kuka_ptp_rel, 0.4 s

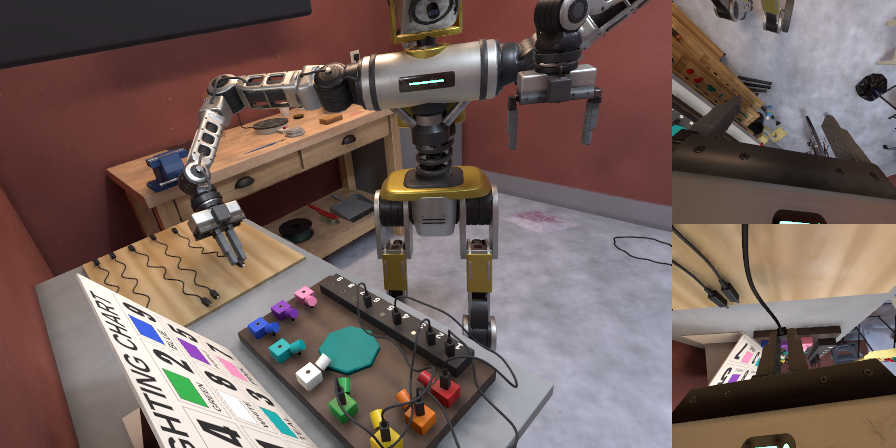R joints 54 97 -82 102 -46 40 94, 381 -409 82, 42 51 -75, -85 52 -12, 11. L joints -12 128 34 140 -53 73 -120, 262 218 260, 0 0 -100, 0 100 0, 110. Torso joints 465. Base. Camera 1038 44 524, -84 -27 -47, -23 96 -15

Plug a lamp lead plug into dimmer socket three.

R: PTP_REL {A1 -0.29, A2 -4.07, A3 12.59, A4 21.22, A5 -48.70, A6 4.15, A7 34.88}
R: GRIP(0.0)
L: PTP_REL {A1 0.07, A2 0.05, A3 0.10, A4 -0.09, A5 0.17, A6 0.11, A7 -0.04}
